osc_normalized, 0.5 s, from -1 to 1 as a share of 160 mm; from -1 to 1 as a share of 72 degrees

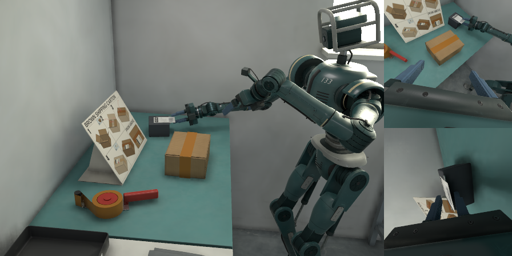R 668 -430 83, 96 -9 -25, -25 4 -97, 30. L 531 169 362, 28 -66 -70, -93 -38 -1, 110. Base. Camera 955 1294 816, -20 -89 -41, -98 20 3

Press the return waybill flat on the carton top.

[0.002, 0.002, 0.000, 0.000, 0.000, 0.000, 0.97, 0.000, 0.000, 0.000, 0.000, 0.000, 0.000, -1.00, 0.000, 0.000, 0.000]
